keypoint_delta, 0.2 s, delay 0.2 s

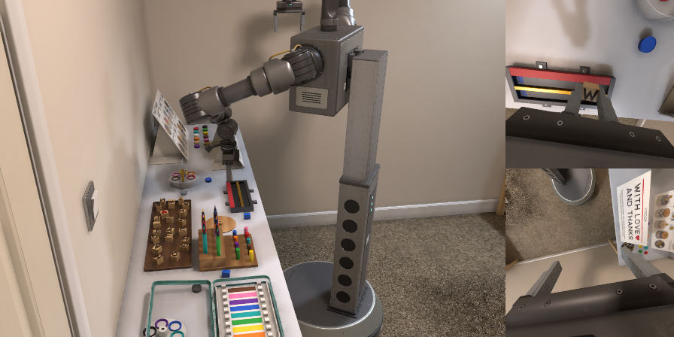R 163 317 2192, 0 100 0, -99 0 -12, 110. L -107 850 1751, 0 100 0, -1 0 100, 27. Base. Camera 1706, 0 42 91, 100 1 0

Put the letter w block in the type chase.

R500500500 L514519521498500472503500526 B500500500
